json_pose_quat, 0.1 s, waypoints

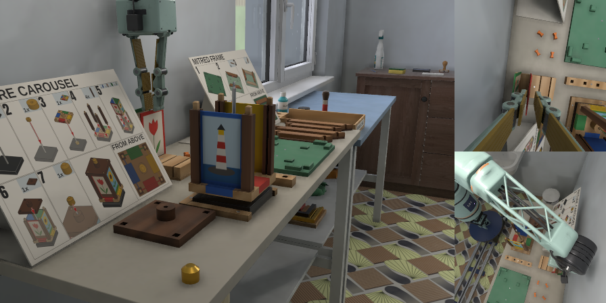R 996 -324 181, -3 1 -100, -100 0 3, 20. Camera 329 661 384, 41 -87 -27, -91 -43 0
{"arm": {"position": [0.996, -0.324, 0.181], "rotation": [0.009, 0.708, -0.706, -0.014], "gripper": 0.020}}

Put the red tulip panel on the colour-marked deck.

{"arm": {"position": [0.996, -0.324, 0.154], "rotation": [0.004, 0.709, -0.706, -0.004]}}
